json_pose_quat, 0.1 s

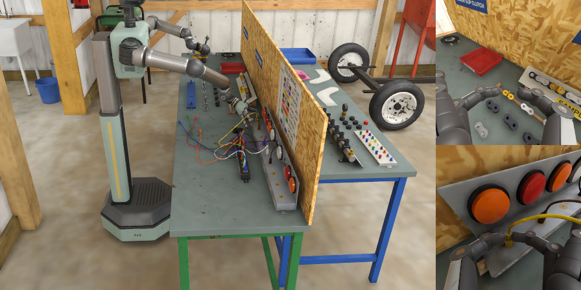R 772 -230 62, 76 -46 -45, -51 -86 2, 7, tips 0 -13 129, 23 103 129, 0 12 131, -23 103 129. L 561 517 227, 73 50 -47, 57 -82 1, 25, tips 0 23 129, 23 -102 129, 0 -20 131, -23 -103 129. Base. Camera 419 -2284 1057, 5 87 -49, 100 -6 0
{"right": {"position": [0.772, -0.230, 0.062], "rotation": [0.146, 0.824, -0.221, 0.501], "gripper": 0.007, "thumb": [0.000, -0.013, 0.129], "index": [0.023, 0.103, 0.129], "middle": [0.000, 0.012, 0.131], "ring": [-0.023, 0.103, 0.129]}, "left": {"position": [0.561, 0.517, 0.227], "rotation": [0.148, -0.817, -0.258, -0.494], "gripper": 0.025, "thumb": [0.000, 0.023, 0.129], "index": [0.023, -0.102, 0.129], "middle": [0.000, -0.020, 0.131], "ring": [-0.023, -0.103, 0.129]}, "base": [0.000, 0.000, 0.000]}

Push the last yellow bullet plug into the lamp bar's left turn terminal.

{"right": {"position": [0.771, -0.232, 0.054], "rotation": [0.148, 0.824, -0.220, 0.500], "gripper": 0.000, "thumb": [0.000, -0.011, 0.128], "middle": [0.000, 0.011, 0.130]}, "left": {"position": [0.562, 0.517, 0.227], "middle": [0.000, -0.020, 0.130]}}
